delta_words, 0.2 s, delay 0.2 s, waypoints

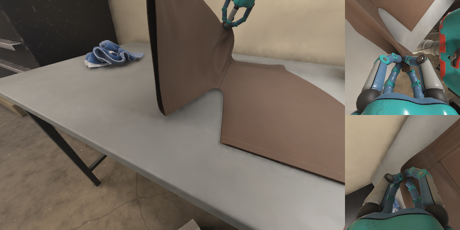R 202 39 566, -8 79 60, -49 49 -72, 3, tips 0 -3 123, 13 0 122, 0 14 121, -8 0 124. L -39 -52 227, 34 92 -19, 81 -39 -44, 2, tips 0 10 122, 11 0 121, 0 -6 123, -10 0 123. Base. Head -29 40. Camera 978, 0 64 77, 100 0 0

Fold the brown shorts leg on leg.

R left 40 away 10 tipaway 0 close 3t500524480i469500476m500470478r536500468 L left 20 near 5 ccw 3 close 2t500478484i471500476m500532471r535500471 B499504466 E501500
